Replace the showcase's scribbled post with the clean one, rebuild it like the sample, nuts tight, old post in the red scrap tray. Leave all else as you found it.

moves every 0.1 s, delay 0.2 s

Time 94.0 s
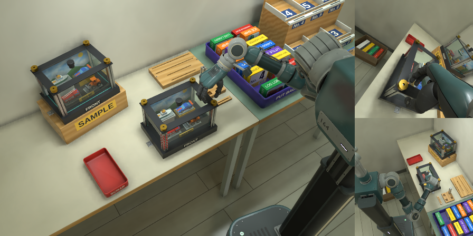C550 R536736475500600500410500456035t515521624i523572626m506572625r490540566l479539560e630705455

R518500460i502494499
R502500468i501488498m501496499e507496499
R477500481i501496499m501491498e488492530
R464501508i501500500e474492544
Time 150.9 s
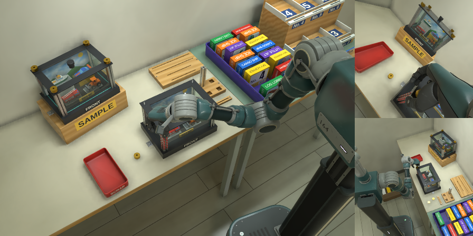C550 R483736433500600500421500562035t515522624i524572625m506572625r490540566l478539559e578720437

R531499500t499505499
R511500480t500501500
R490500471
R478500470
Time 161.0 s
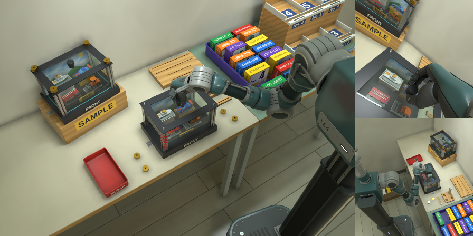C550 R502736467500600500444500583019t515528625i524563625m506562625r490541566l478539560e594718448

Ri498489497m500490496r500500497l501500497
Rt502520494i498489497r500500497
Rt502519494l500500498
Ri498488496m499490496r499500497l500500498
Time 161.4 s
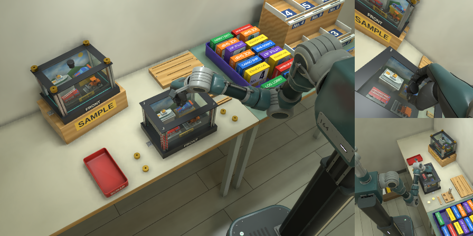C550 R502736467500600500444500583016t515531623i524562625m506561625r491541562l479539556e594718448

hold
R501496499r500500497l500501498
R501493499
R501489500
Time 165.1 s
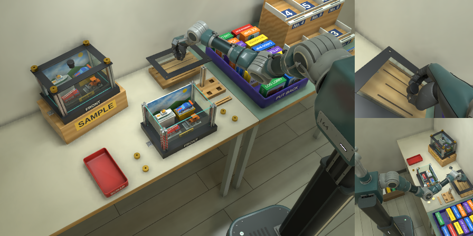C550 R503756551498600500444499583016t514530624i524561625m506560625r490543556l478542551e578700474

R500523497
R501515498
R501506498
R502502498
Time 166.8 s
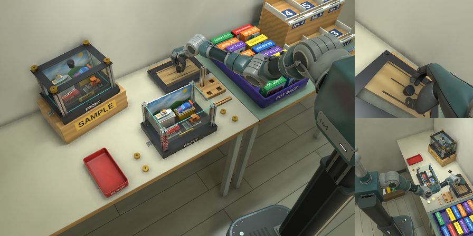C550 R503761551498600500445499584047t515515624i524577625m506577625r490541560l478541554e578701473

R500436491r500500502l500500502
R498442478m500499500r500500502
R496451465500500499500t500500501
R494467450r500500502l501500501e506507493
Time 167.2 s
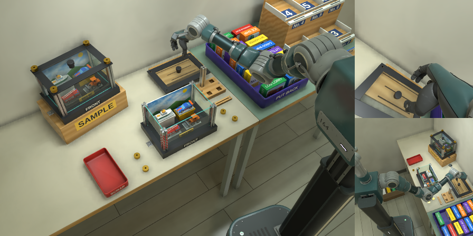C550 R503735547498600500446499584054t515512624i523581625m506581625r490541564l478540558e583700476

R493480440
R492492434
R491497433l500499501
R491500433499500499500r500499500
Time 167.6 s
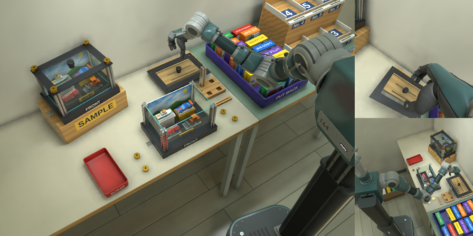C550 R500725524498600501446498584053t515512625i523581625m506581625r490541566l479540559e586705470

R491501433
R491501433e494512480
R491500433499501500500e491511480
R491499433e488510479
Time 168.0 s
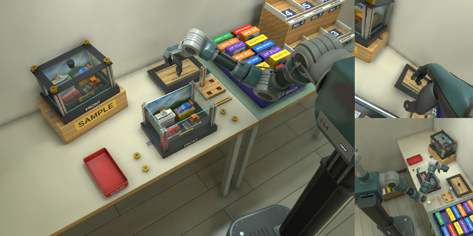C550 R496725497499600501446499584053t515513625i523581625m506581625r490540566l478539559e585711461

R492499433
R492499434
R492500435499500499500
R492499435
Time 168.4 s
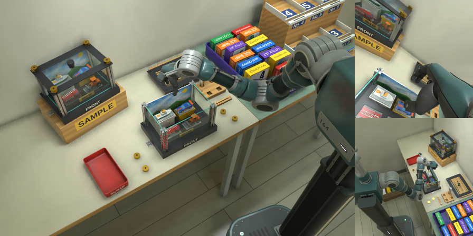C550 R492725469499600500447499585053t515513625i523581625m506581625r490540566l478539559e580716451

R492499437
R494501445e485503476
R495506457
R498512474
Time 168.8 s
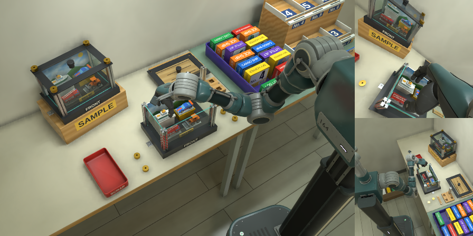C550 R489725443500600500447500585053t515513625i523581625m506581625r490540566l478539559e573718439

R500516487
R501512496
hold
R501500500
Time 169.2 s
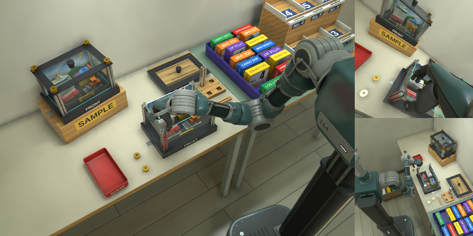C550 R488731436500600500447500585053t515513625i523581625m506581625r490540566l478539559e573719435

hold
R501501499t500503500i500497501m500498501
R501509499t500508500i500492501m500492501
R501518499t500512500i500488500m500488500
R501522499t500512500i500487500m500488500
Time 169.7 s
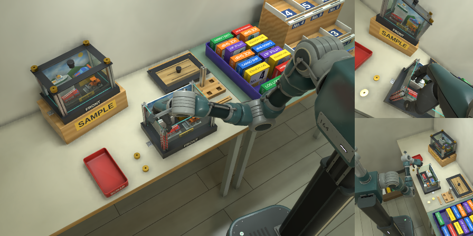C550 R487732436500600500447500585048t515515625i523578626m506578626r490540566l478539559e574719435

R501521499500500500500t500511500i500487500m500487500
R501516499t500510500i500494500m500495500
R501510499t500504500i500495500m500494500
R501505499t500504500
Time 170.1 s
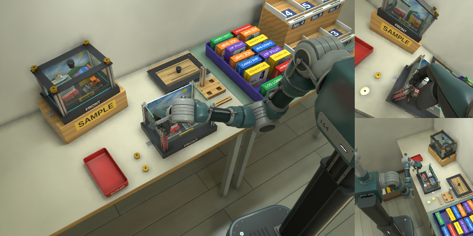C550 R488741436500600500447500585019t515529625i523563626m506563626r490540566l478539559e577720434

R501503500t501504498i500494498m500496498r500500499
Rt501511496i499492497m500495497r500500497l501501498
Rt502514495i499492497m500494497
Rt502515495r500500497l501501497
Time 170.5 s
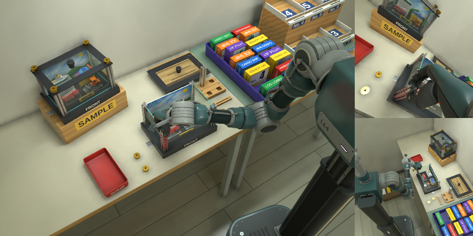C550 R487743436500600500447500585016t515530624i524561625m506561625r490540565l479539559e578720434

Rt502516495i499492498m500494498r500500497
Rr500500497l500500498
R502498499r500500497l500500498
R502492500i498491497r500500497l500500498
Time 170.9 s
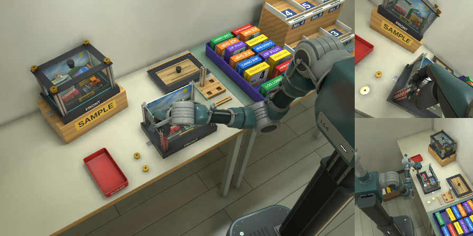C550 R487743436500600500447500585015t515531624i524561626m507561625r490540562l479540556e578720434

R502483500m499493497l500501498e493498505
R501471500r500501497l500501498e487496506
R501463500
R502459500l500501498
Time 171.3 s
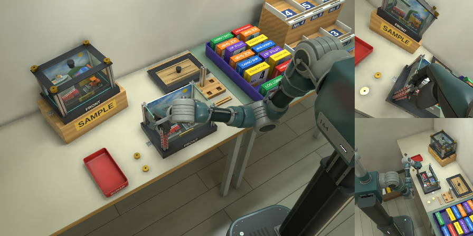C550 R488737436500600500447500585015t515531624i523561626m506561625r490540559l478541553e576720435

R502456499
R501455499r500501499e474493494
R501455499e474497466
R501457498e474497441
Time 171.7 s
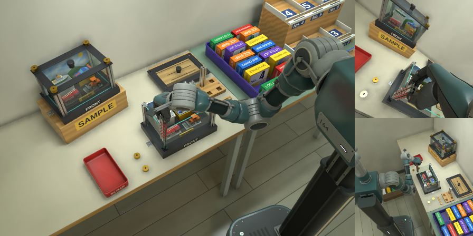C550 R487717436500600500447500585015t515531624i523560626m506561625r490541557l478542552e567717435

R501460496r499502499l500500499e474492438
R497468496501496500500e477489461
R491478496501491500500e481490484
R481489495500484500500
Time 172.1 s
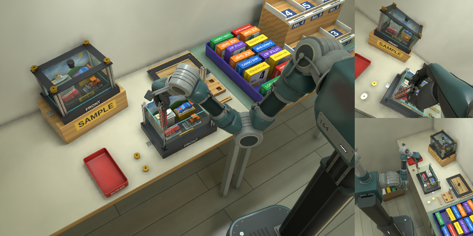C550 R486703435500600499445500583015t515531624i523560626m506561625r490543556l478542551e556714413

R470495491500476500500
R462498486500469500500
R457499483501465501500
R455498483500464502500e481488527
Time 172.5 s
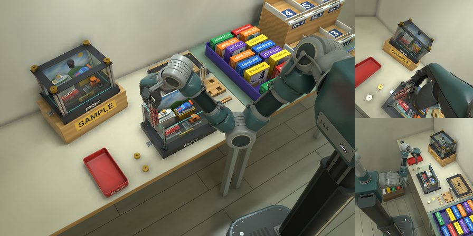C550 R475700432501600499421501562015t515531624i523560626m506561625r489543556l478542551e550711414

R455499484500463501500e479485530
R455499485500463501500e476481523
R455499483499463501500e474478514
R455499482500463501500e471474511
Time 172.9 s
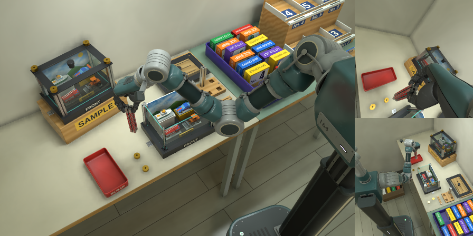C550 R455700425501600500401501514015t515531624i523560626m506561625r489543556l478542551e541705424

R456502483501464502500
R458513484504466503500
R463525485507469505500
R474542487512477508500
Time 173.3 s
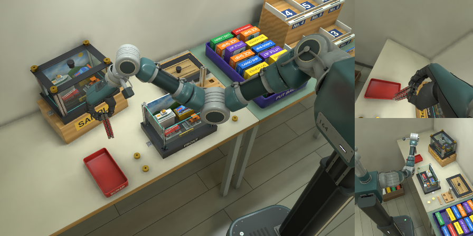C550 R436702419500600503407501464015t515531624i523560626m506561625r489543556l478542551e529693428

R485555490516485511500
R496561492517493512500
R501558495516498512500
R503545497512500509500
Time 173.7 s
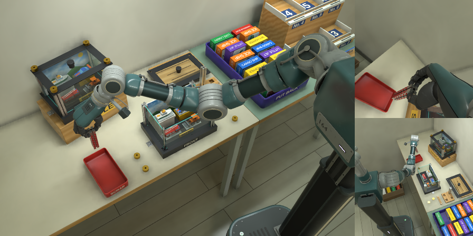C550 R427723416485596522418500442015t515531624i523560626m506561625r489543556l478542551e532696428

R503531497508500506500
R502515498504500504500
hold
hold
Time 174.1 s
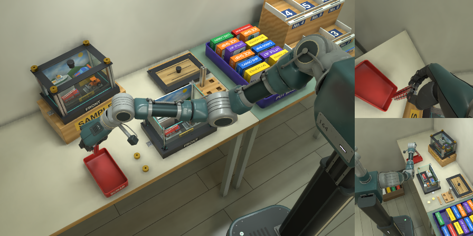C550 R428737416476591534419500442015t515531624i523560626m506561625r489543556l478542551e538702427

hold
R502506500t501514496m500495498
R503515501501499500500t501512496i499492497
R504523501t501511497i499493498m500496499
